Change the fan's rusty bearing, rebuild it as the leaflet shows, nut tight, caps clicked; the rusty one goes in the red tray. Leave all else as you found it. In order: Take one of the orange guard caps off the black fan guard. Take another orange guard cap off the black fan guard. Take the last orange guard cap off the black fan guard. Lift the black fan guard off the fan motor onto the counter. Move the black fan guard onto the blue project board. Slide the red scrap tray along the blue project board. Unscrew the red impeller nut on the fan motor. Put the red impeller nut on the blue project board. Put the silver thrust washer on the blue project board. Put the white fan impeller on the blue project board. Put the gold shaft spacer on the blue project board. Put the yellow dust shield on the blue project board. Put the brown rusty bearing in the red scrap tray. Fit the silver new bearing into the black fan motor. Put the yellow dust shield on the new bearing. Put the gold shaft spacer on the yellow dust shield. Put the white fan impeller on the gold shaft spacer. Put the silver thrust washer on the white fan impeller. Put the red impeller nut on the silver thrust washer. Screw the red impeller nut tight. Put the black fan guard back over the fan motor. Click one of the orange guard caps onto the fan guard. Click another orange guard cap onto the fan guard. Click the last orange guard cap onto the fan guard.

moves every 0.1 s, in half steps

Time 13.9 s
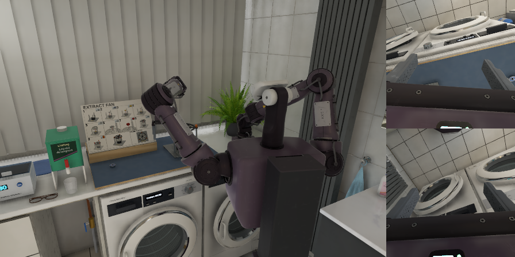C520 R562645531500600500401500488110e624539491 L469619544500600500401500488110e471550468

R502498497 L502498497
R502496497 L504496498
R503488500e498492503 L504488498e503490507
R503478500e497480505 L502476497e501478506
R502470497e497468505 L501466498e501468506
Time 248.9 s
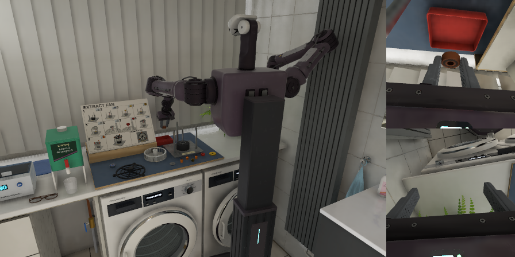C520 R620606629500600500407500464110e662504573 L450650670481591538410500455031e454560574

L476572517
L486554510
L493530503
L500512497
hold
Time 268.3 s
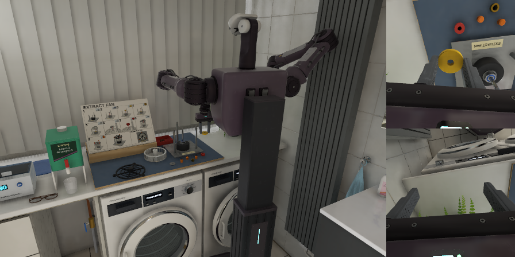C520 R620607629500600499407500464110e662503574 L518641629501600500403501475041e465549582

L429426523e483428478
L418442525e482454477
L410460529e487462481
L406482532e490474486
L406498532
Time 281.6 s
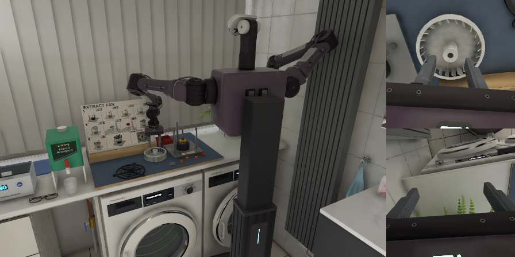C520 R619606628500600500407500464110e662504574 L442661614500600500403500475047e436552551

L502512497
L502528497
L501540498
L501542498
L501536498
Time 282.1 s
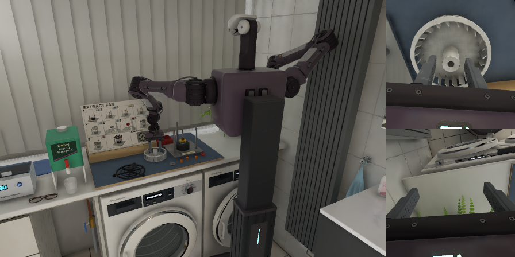C520 R619606629500600500407500464110e662504574 L442670614500600500403500475047e437556553

L501526498
L501512498
hold
hold
L500500497500498500460
L500500497500498500460
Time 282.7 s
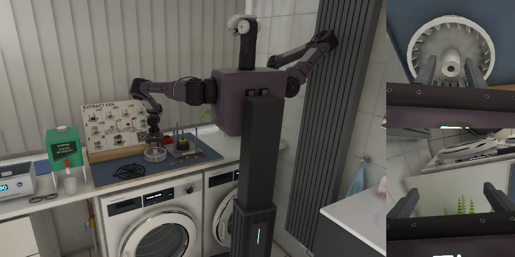C520 R619606628500600500407500464110e662504574 L442673614500600500403500475047e438558554

L501498498500500500460
hold
L502498497500500500461
hold
L501494496
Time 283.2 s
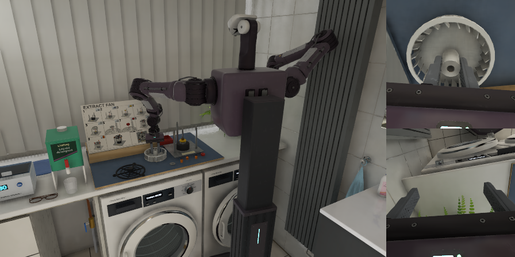C520 R619606628500600500407500464110e662504574 L442673614500600500403500475029e438558554

L501472498
L500446500
L503420500
L506404499
L510398503
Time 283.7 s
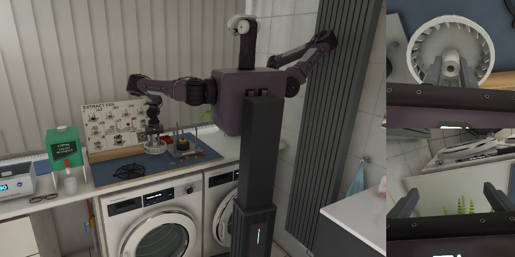C520 R619606628500600500407500464110e662504574 L442657615500600500403500475028e435551549

L515400506
L521400512
L530404516e511460513
L543412526e520450527
L556422532e528450537
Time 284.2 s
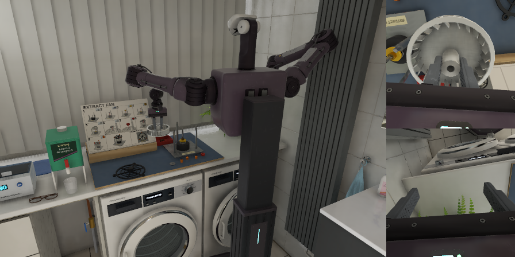C520 R619606628500600500407500464110e662504574 L449630619500600500403500475028e437540549

L569440542e538452549
L578460546e546462560
L582478551e548482564
L585492553e553494567
L583506552
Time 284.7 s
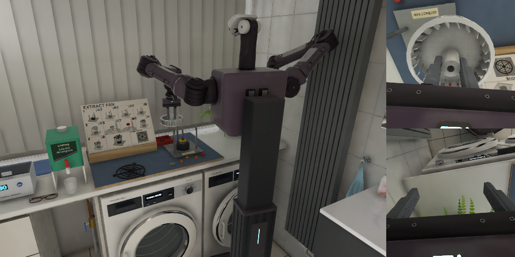C520 R620606629500600500407500464110e662504574 L470621632500600499403500475028e449532564

L577510547
L559512535
L541510522
L519504508
hold
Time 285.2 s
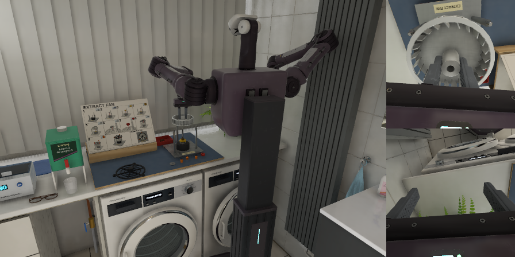C520 R620606629500600500407500464110e662504574 L485624642500600500403500475028e458535575

hold
L498498496
hold
hold
L500518497
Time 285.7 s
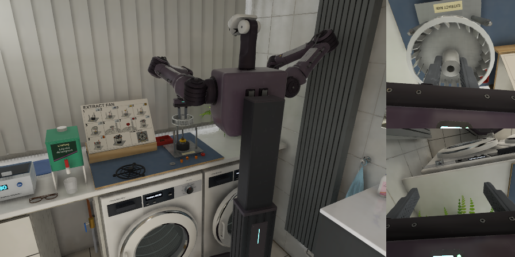C520 R620606629500600500407500464110e662504574 L485624642500600500403500475028e458535575

L498538496
L497548498
L497550498502500501500
L498548496e506520509
L500548497
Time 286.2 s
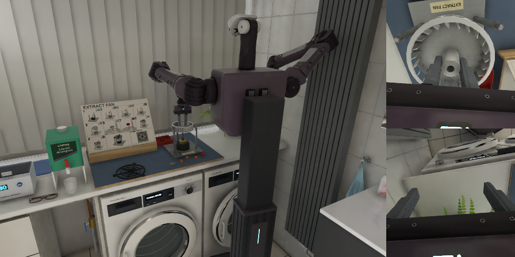C520 R620606629500600500407500464110e662504574 L484637642499600500403499475028e459541577

L500554497
L501558498
L500550497
L500534497
L500516497
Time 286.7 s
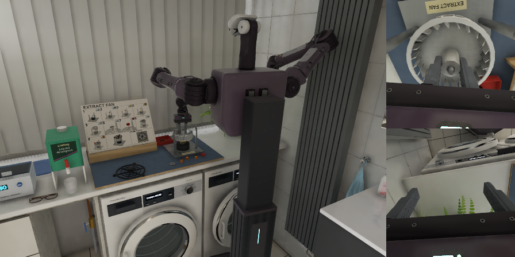C520 R620606629500600500407500464110e662504574 L484651642500600500403500475028e460549579

L500504497
hold
hold
L500500497500500500524
hold
hold
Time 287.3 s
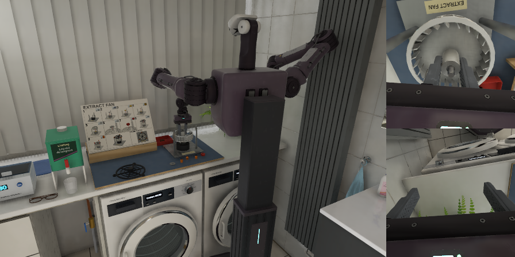C520 R620606628500600500407500464110e662504574 L484652642499600500403500475034e460549579

hold
hold
hold
L500494497
L500480497
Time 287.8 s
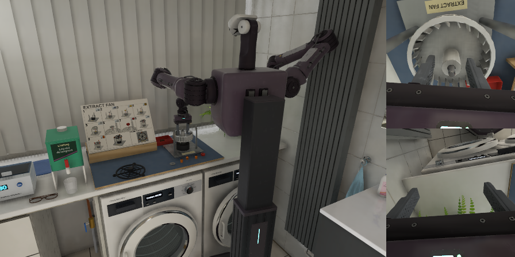C520 R620606629500600500407500464110e662504574 L484651642499600500403499475052e460549579

L499462494
L494446481e488466486
L491438464
L485436445
L480440424
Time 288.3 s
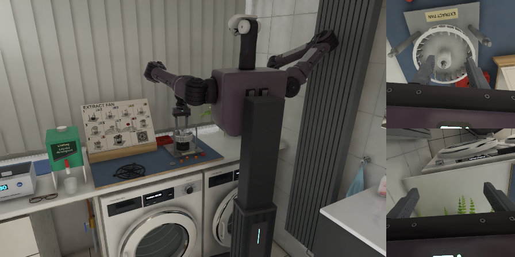C520 R620606629500600500407500464110e662504574 L482636633499600501403499475052e453540572

L475462411
L474490405e450492435
L476526409
L479554419
L481572430
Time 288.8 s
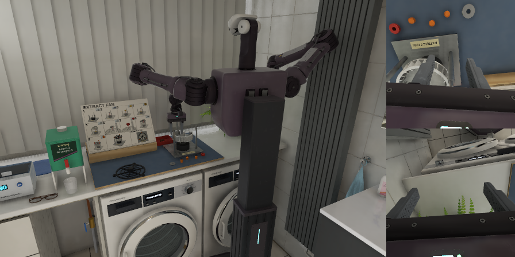C520 R620606628500600500407500464110e662504574 L476640609499600501403500475052e439540554

L482578438
L486584441e479552471
L488586445
L488584447e486554475
L488580452
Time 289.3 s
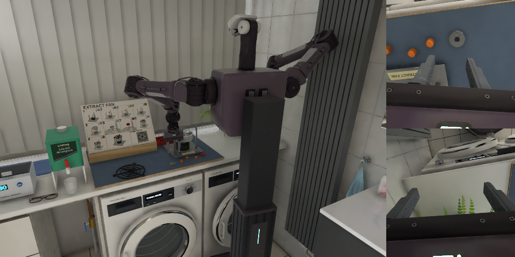C520 R620606628500600500407500464110e662504574 L472664595500600500403500475052e434554546

L489564463
L493542475
L498520486
hold
L501498498
hold
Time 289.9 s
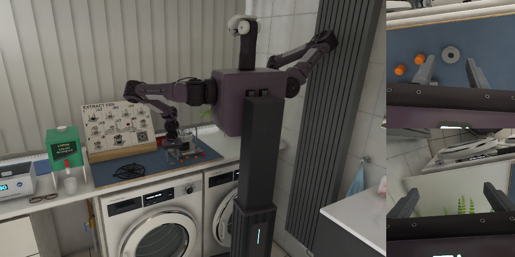C520 R620606629500600500407500464110e662504574 L471672590500600500403500475052e433559543

L500500497
L500512497500502500500
L500526497
L501530498
L500526497
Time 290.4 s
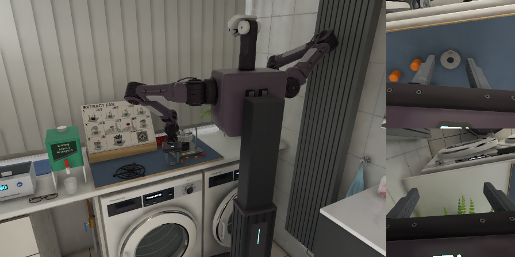C520 R619606628500600500407500464110e662504574 L471678590500600500403500476052e434561545

L501514498
hold
hold
L500498497500500500460
L498500499500500500460
L498500499500500500460
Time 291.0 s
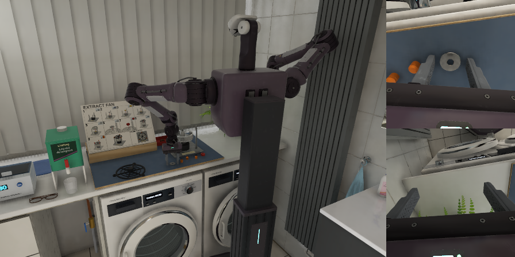C520 R620606628500600500407500464110e662504574 L470679590500600500403500476052e434562545

L501498498
L501498498500500500460
L501498498500500500466
L501496498
L503474507
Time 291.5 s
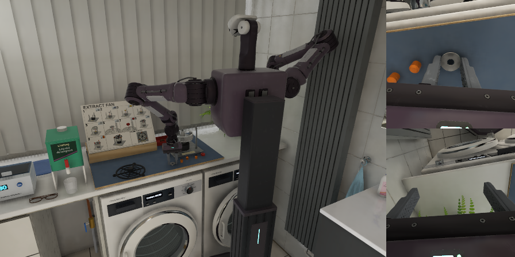C520 R619606628500600500407500464110e662504574 L471678590500600500403500476032e434562545

L504448518
L511426530e500468507
L512412538e504460518
L513408544500500500500
L515410545
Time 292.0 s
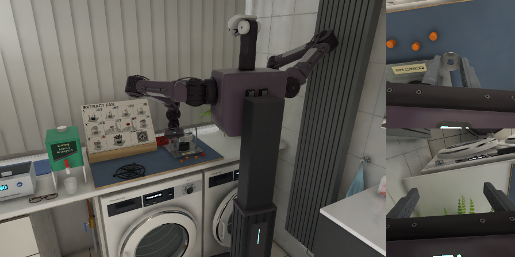C520 R620606628500600500407500464110e662504574 L473656601500600500403500476032e434554547

L514410549
L514412552
L515416558e526458543
L520422566e538444554
L523436575e551442563
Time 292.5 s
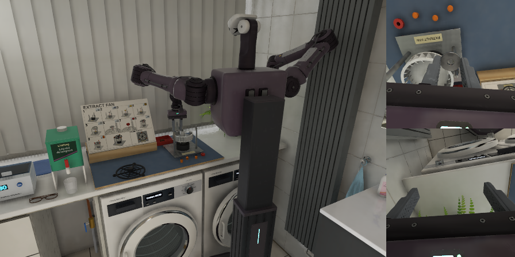C520 R619606628500600500407500464110e662504574 L478633617500600500403500476032e440542556

L524452583e558454566
L525474589e563478570
L523496588e565502571
L517508569e555510557
L512508545
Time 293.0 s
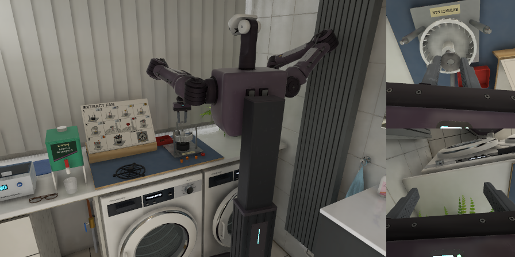C520 R620607629500600500407500464110e662504574 L484630640500600499403499476032e456537574

L506504519
L502500501
hold
hold
hold
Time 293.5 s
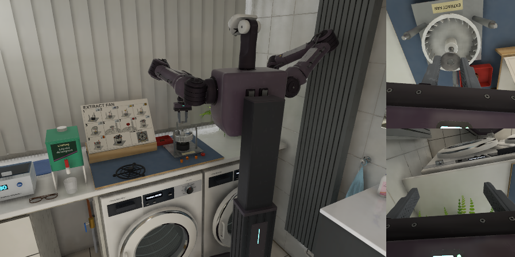C520 R620606628500600500407500464110e662504574 L485630642500600500403500476032e459537576

hold
L497500498
hold
hold
hold
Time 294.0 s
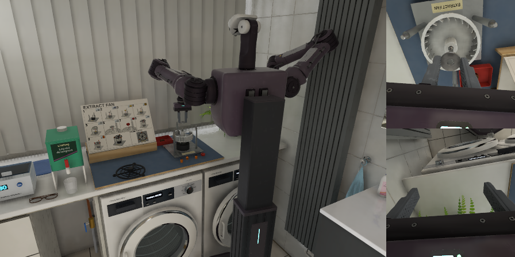C520 R620606629500600500407500464110e662504574 L484631642500600500403500476032e458537576

L498522496
L499544494
L499550494
L497546498
L498540496
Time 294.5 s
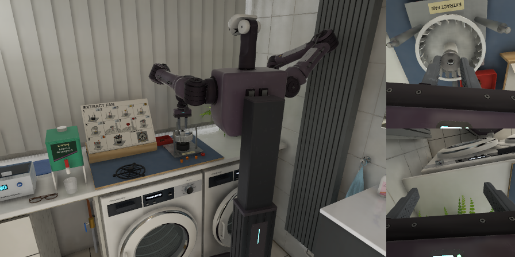C520 R620606629500600500407500464110e662504574 L484641642500600500403500476032e459543577

L498532496
L500518497
hold
hold
L500500497
L500500497501498498513
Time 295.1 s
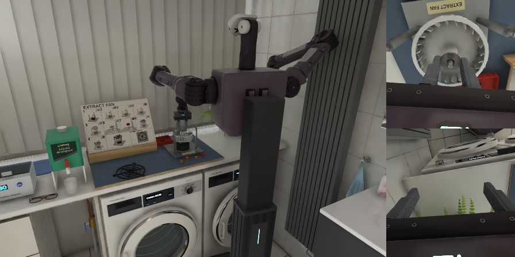C520 R620606628500600500407500464110e662504574 L484645641500600500403500476032e459546578

hold
L498500496500500500500
hold
hold
L500498497
L500496497
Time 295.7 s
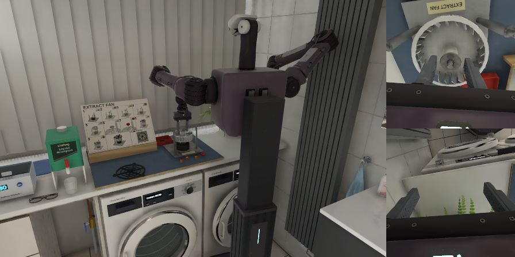C520 R620606629500600500407500464110e662504574 L484646641500600500403500475045e459546578

L500486497
L501474496e504482501
L511462488
L526456477
L546452464
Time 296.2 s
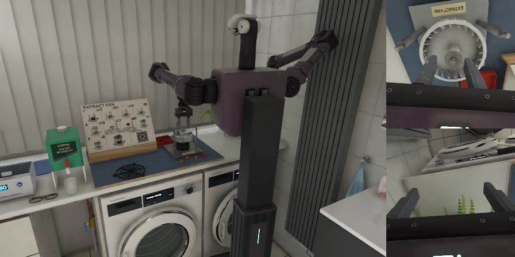C520 R620606629500600500407500464110e662504574 L487638639500600500403500475045e458541576

L562458454
L572490448
L570524447
L562554454e513528516
L551574463e521532522
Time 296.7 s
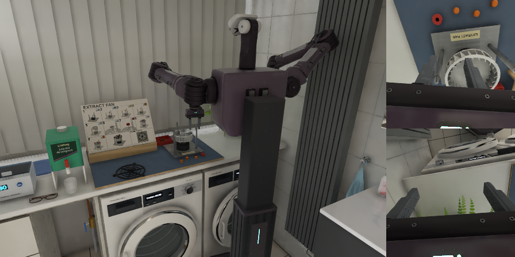C520 R620606628500600500407500464110e662504574 L505639626500600500403500475045e458542577

L542584469
L535586471
L529586474
L526584477e518570513
Re495500507 L519566484e511562505
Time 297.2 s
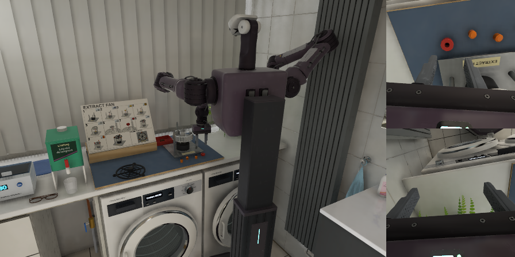C520 R620606629500600500407500464110e662505573 L515663620500600500403500475045e464557581

L511544488e507546500
L505520493e504526498
Le501512498
hold
hold
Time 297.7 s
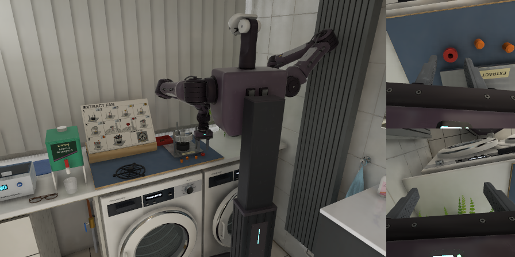C520 R620606629500600500407500464110e662504574 L517669618500600500403500475045e464563581

hold
hold
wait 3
L497518498
L498538499
L500542497
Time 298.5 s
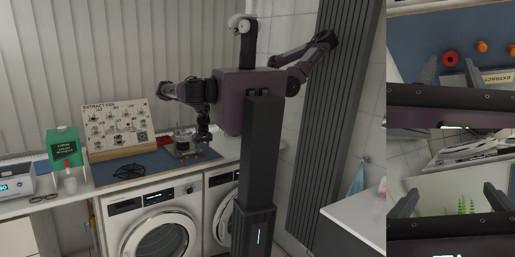C520 R620606628500600500407500464110e662504574 L517675618500600500403500475045e465566581

L500532497e505536496
L500518497
hold
hold
hold
L498500496500500500460
